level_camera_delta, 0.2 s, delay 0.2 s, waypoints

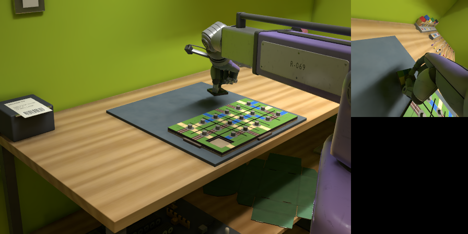R 156 470 1301, -1 100 0, 43 0 90, 0, tips 18 35 104, 19 58 104, 7 34 78, -8 30 71, -17 31 64. Camera 517, 2 40 92, 100 -4 0

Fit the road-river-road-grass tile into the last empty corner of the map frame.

R494501430499529499500t500501499i500497498m500500500r500500498l501500501
